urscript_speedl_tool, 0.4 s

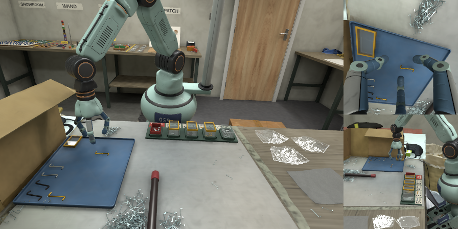R -275 425 649, 4 100 0, 96 -3 -27, 61, tips 0 -39 147, 33 20 146, -33 19 147. Base. Camera 488, 2 45 89, 100 -4 0

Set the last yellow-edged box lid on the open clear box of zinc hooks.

speedl(in_tool([-0.006, -0.012, 0.003, 0.00, 0.01, -0.02]), a=5)
rq_move(146)
set_thumb([0.000, 0.000, 0.000])
set_index([0.000, 0.000, 0.000])
set_middle([0.000, 0.000, 0.000])
set_base([0.000, 0.000, 0.000])
